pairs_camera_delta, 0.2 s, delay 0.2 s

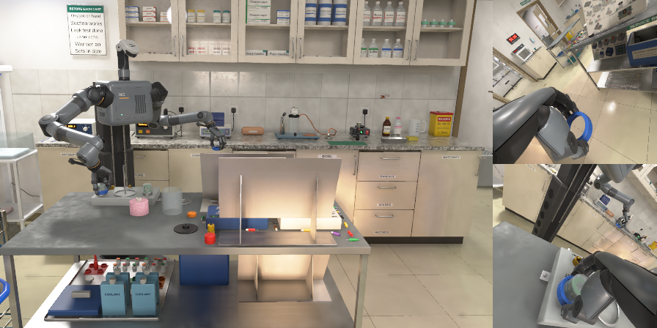R -685 120 1943, -2 97 24, 28 -22 93, 50, tips 17 13 124, 27 80 124, 6 79 124, -13 40 64. L -194 -111 2720, -2 97 24, -83 -15 54, 50, tips 16 -13 123, 27 -80 125, 6 -79 124, -14 -43 56. Base. Camera 656, 2 -97 -24

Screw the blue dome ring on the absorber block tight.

R: position x=-1 y=+0 z=+0 rotation rx=-0.7 ry=+43.8 rz=+10.9 grip=-15 thumb thumb_x=+1 thumb_y=+16 thumb_z=-2 index index_x=-1 index_y=-9 index_z=-1 middle middle_x=+0 middle_y=-9 middle_z=-2 ring ring_x=+0 ring_y=+0 ring_z=-5 | L: position x=-1 y=-1 z=+0 rotation rx=+0.0 ry=+0.0 rz=-0.1 grip=-15 thumb thumb_x=+1 thumb_y=-16 thumb_z=-2 index index_x=+1 index_y=+8 index_z=+0 middle middle_x=-1 middle_y=+9 middle_z=-2 ring ring_x=+0 ring_y=+0 ring_z=+0 | base forward=+0 left=+0 turn_left=+0.0
